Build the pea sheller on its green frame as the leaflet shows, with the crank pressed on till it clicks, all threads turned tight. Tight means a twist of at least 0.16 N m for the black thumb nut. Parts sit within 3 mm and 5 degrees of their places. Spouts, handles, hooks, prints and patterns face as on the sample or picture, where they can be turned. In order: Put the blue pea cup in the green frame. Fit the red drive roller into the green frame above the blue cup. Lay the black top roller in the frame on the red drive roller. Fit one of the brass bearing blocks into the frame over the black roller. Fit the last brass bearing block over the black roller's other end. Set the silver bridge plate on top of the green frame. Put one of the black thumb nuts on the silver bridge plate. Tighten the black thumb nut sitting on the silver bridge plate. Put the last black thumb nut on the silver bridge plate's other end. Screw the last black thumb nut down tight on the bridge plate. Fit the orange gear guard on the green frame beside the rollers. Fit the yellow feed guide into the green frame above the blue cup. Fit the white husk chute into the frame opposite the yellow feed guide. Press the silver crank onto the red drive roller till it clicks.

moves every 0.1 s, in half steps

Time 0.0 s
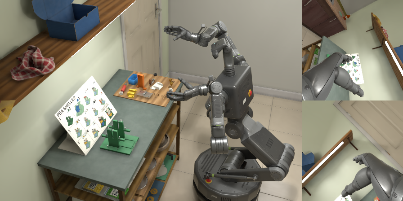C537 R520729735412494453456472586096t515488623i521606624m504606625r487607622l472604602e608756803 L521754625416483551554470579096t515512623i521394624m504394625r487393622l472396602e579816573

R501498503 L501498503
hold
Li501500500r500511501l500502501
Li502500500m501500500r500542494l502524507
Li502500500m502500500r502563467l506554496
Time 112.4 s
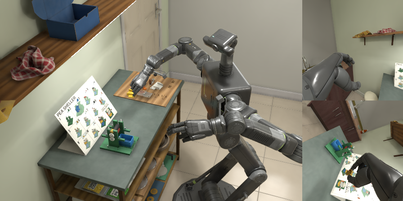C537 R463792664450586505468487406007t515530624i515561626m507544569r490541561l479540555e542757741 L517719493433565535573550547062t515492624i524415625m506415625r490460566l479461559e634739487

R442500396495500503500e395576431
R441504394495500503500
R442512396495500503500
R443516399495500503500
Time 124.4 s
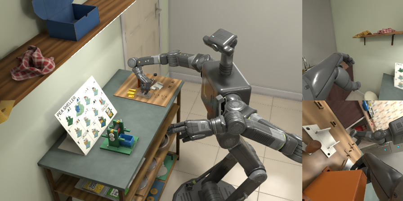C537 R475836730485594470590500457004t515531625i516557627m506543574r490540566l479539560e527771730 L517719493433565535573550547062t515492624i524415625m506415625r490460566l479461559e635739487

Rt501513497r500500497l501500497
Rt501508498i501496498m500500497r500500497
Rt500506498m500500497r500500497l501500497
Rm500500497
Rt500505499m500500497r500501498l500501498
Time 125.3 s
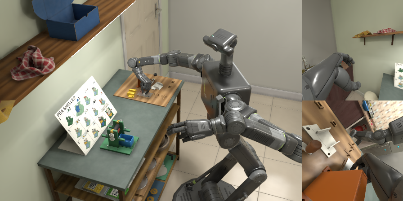C537 R475836730485594470590500457003t515533625i516558626m506544568r490541561l479540555e527771730 L517719493433565535573550547062t515492624i524415625m506415625r490460566l479461559e635739487

R497454497
R495432490
R489416469500506500500
R482410446500516500500t501507498i501494498
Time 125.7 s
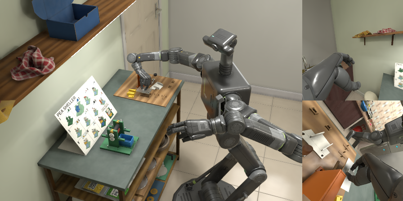C537 R474825728485594470590501456003t515533625i516558626m506544568r490541561l479540555e529766733 L516719493433565535573550547062t515492624i524415625m506415625r490460566l479461559e635739487

R477414425500528500500t501508498i501493498m500500499r499501499l500500499
R473424411500538500500t501509498i501492498m500501498r499501498
R470434401498544499500t501510497i501491497m500501497l500501498
R467444396498542499500i501490497r500501498
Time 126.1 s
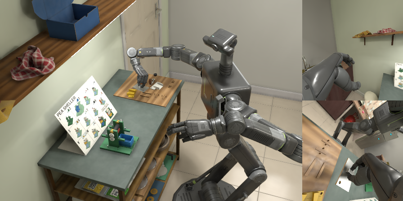C537 R469810712479594475578501437003t515534625i516559626m506545566r490542559l478541553e533762736 L517719493433565535573550547062t515492624i524415625m506415625r490460566l479461559e635739487

R464450393498540499500m500500497r500501498l500501498
R464454389497538501500r500501498
R464458389497538501500r500501498
R464464389497536501500
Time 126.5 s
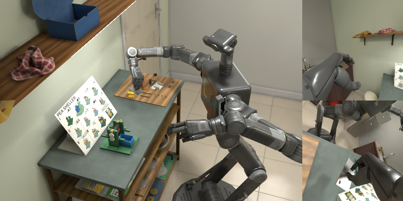C537 R463801691473594481559501419002t515534625i516558626m507545563r490543557l478542552e531762735 L516719493433565535573550547062t515492624i524415625m506415625r490460566l479461559e635739487

R464468389498536499500
R462470388498536499500
R462472386499536502500
R462476386499536502500
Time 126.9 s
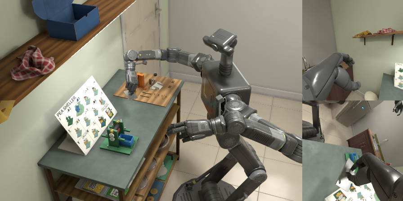C537 R455795669469594488537500407002t515534625i516558626m507545563r490543556l478542551e524764730 L516719493433565535573550547062t515492624i524415625m506415625r490460566l479461559e635739487

R462480386497536501500
R462484386497536501500
R462486386499536502500
R462490386499538502500
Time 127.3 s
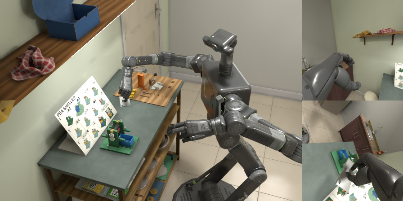C537 R448792647467594495514500401002t515534625i516558626m507545563r490543556l478542551e513766721 L516719493433565535573550547062t515492624i524415625m506415625r490460566l479461559e635739487

R462494386499542502500
R461500384499546502500
R464506389499548502500
R466516396499548502500
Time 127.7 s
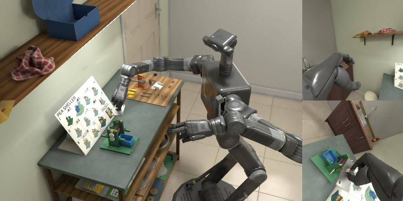C537 R442791628466594504488500401002t515534625i516558626m507545563r490543556l478542551e502767706 L516719493433565535573550547062t515492624i524415625m506415625r490460566l479461559e635739487

R471524416499538502500e464506427
R478532440500522500500e477510444
R486530468e489508469
R492528487
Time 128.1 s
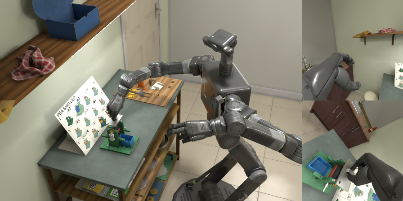C537 R436797612468594511467500406002t515534624i516558626m507545563r490543556l478542551e497769694 L516719492433565535573550547062t515492624i524415625m506415625r490460566l479461559e635739487

R496516499499500502500
hold
hold
hold
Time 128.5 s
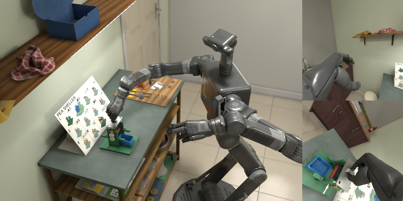C537 R436799611467594511467499406002t515534624i516558626m507545563r490543556l478542551e497770694 L516719493433565535573550547062t515492624i524415625m506415625r490460566l479461559e635739487

hold
hold
R501498504
hold
hold
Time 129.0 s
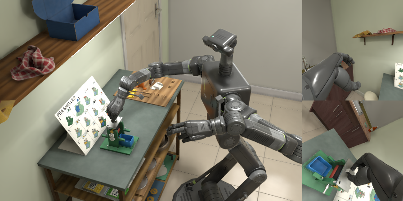C537 R436799611467594511467500406002t515534624i516558626m507545563r490543556l478542551e497770694 L516719493433565535573550547062t515492624i524415625m506415625r490460566l479461559e635739487

R501498503
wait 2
R501500503499500497500
R501500503500500494500
R501502503
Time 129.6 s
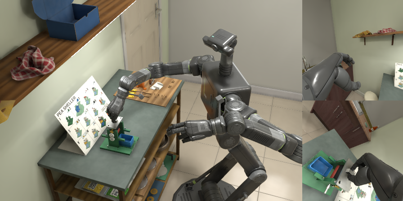C537 R436800612470595511467500406002t515534624i516558626m507545563r490543556l478542551e497770694 L516719493433565535573550547062t515492624i524415625m506415625r490460566l479461559e635739487

R499504502
R500506500
R499508502
R501506503
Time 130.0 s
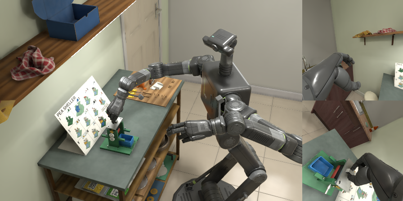C537 R436801611470595511467500406002t515534624i516558626m507545563r490543556l478542551e497771694 L516719493433565535573550547062t515492624i524415625m506415625r490460566l479461559e635739487

R501506503
hold
R499500502
hold
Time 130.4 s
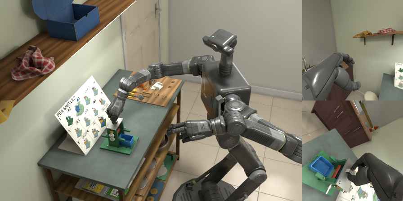C537 R436802611470595511467501406002t515534624i516558626m507545563r490543556l478542551e497771694 L516719493433565535573550547062t515492624i524415625m506415625r490460566l479461559e635739487

hold
hold
R499504502
R499510502
R500514500502498501500
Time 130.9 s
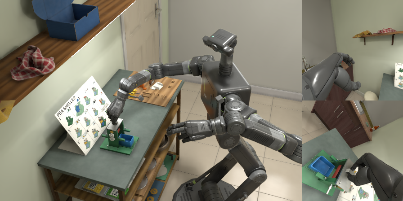C537 R436804611470595511467501406002t515534624i516558626m507545563r490543556l478542551e497772694 L516719493433565535573550547062t515492624i524415625m506415625r490460566l479461559e635739487

R500512500t500507498i501492498
Rt500502499i500497499
R499502502t500499500i500501500
Rt500499500
Rt500499500i500502500
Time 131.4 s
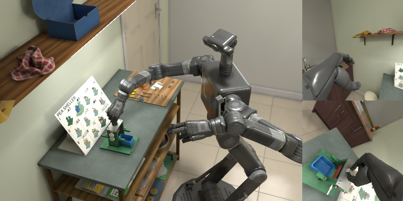C537 R436805611469595512468501405005t515532625i516560626m507545563r490543556l478542551e498772693 L516719493433565535573550547062t515492624i524415625m506415625r490460566l479461559e635739487

Rt500498500i499503500
Rt500496500i499506500m500500502r500499501l500499501
Rt500498500m500499505r500500503l500499504
Ri500502500m500499504r500498505l500499503
